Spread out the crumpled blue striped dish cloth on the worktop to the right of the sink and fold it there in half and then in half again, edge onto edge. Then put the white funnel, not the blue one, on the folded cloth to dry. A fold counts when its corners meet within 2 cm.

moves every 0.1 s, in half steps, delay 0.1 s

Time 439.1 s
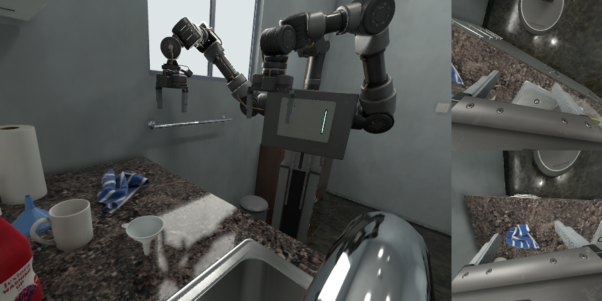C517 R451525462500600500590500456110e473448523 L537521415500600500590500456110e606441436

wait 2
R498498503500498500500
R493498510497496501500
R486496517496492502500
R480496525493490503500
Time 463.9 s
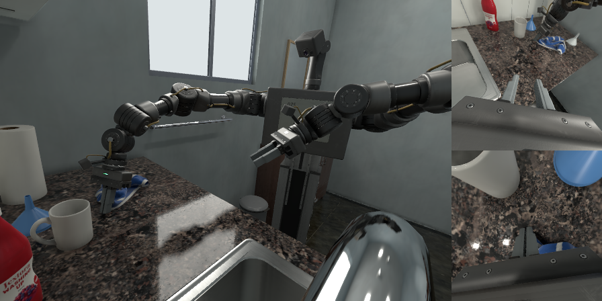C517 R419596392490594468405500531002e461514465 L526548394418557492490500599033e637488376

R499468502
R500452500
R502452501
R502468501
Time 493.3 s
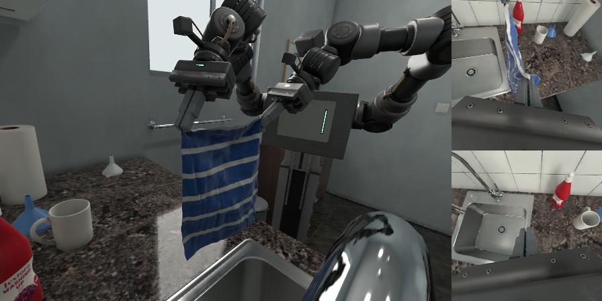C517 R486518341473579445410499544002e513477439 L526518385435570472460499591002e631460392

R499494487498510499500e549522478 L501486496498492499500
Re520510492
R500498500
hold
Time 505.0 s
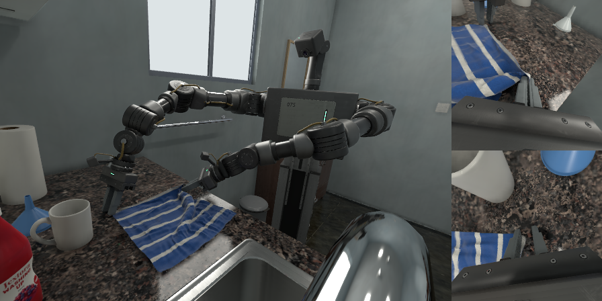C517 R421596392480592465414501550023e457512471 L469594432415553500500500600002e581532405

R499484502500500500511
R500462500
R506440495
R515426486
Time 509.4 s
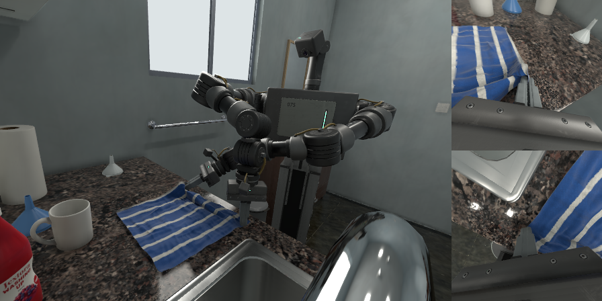C517 R523597389500599490400500495000e489503441 L471592431418553478474500597002e579538409

hold
L503502502500500500510
L508504503500500500513
L509506504
L508506503500502500511
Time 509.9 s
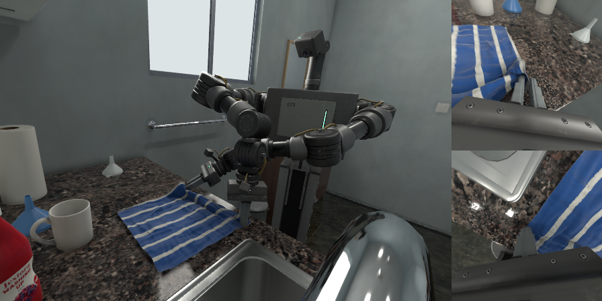C517 R524597389500599490400500495000e489503441 L472592432418553478474501597015e579538409

L504504505
L503502507
L500502514500506500500
L497502522500510500500
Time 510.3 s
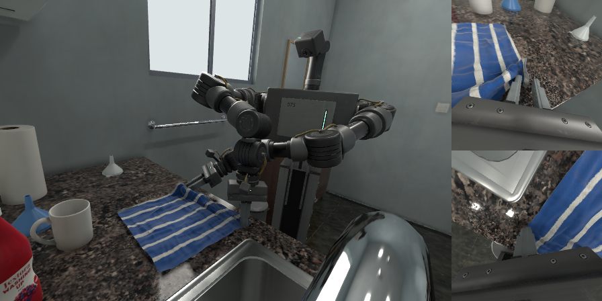C517 R524597389501599490400500495000e489503441 L473593433418553479475501597022e580538408

L495504528502514501500
L496506534502516501500
L497508529500516500500
L496506524500514500500
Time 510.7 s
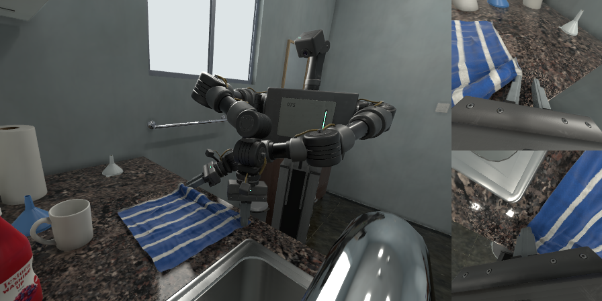C517 R524597389501599490400500495000e489503441 L472594440416553488485500599022e579538409

L498506510e504516501
L499504504501502498508e508520498
L501496498
L502482497500500500514
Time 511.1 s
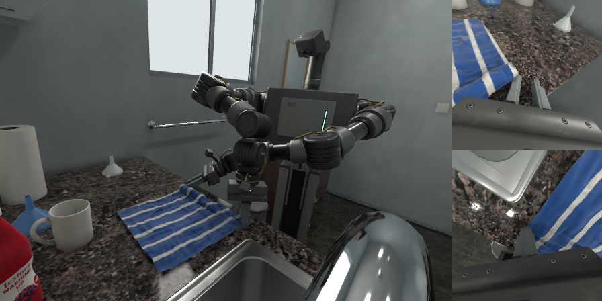C517 R524597389501599490400500495000e489503441 L471594442416553491490500599031e580540409

L502458494
L502444494
L500448493
L502466494
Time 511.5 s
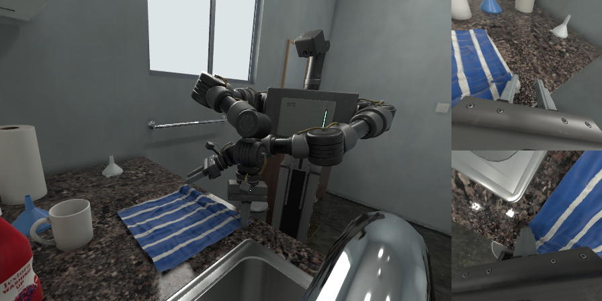C517 R524597389501599490400500495000e489503441 L472586441415553491490500599037e580536407

L501482496
L499494497
hold
hold
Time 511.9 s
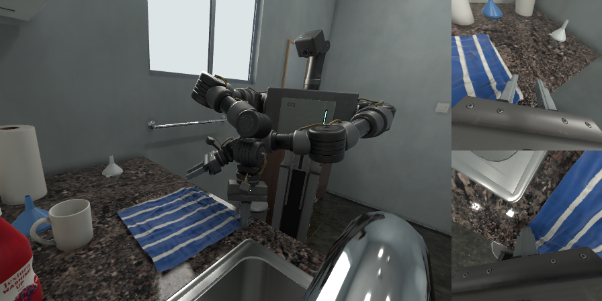C517 R524597389501599490400500495000e489503441 L472583440416553491490500599037e580534406

hold
R498494499
R496478499500500500510 L501502498500498500500
R485456497500502500508 L503502499501496498500
R472442498497506501511 L504502501501496498500
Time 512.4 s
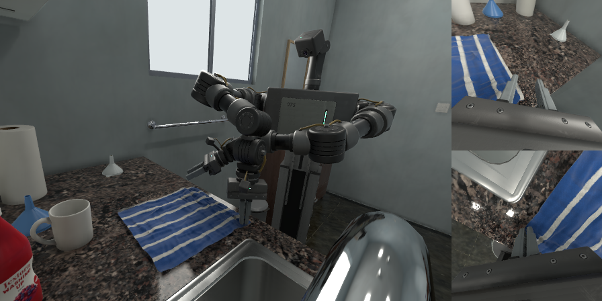C517 R523593389501599490400500496010e488500442 L472583440416553490489500599037e580534406

R447446500494512501500 L504502501500496500500
R420462503493520503516e457470538 L504504498498494499500
R402476505493524503500 L504504498498494499500
R393482504491526503509 L504504498500494500500
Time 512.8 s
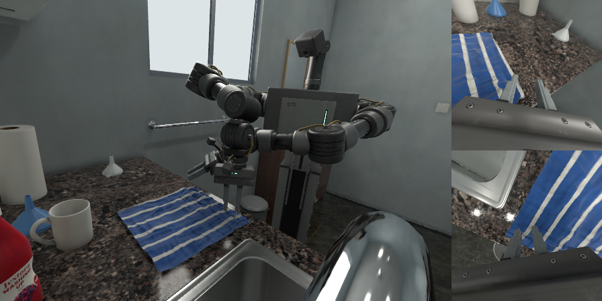C517 R508584389498599485400499508022e480494449 L473583440417554487485500599037e580535407

R390484504491528503500 L504504498500494500500
R390482504491528503505 L504504498500494500500
R390482504491528503500 L504502498500494500500
R392486505491528506500 L506502499501496498500
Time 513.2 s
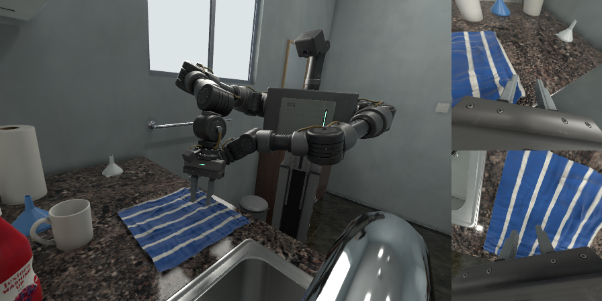C517 R488581390493598480403498525036e472494456 L474584440417554484481500598037e580535407

R390494504491526506500 L506502499501496498500
R391502503492524504500 L505502496500494500500
R390512501491524503500e475512526 L504502498500494500500
R391516500491524503500 L504504501500494500500
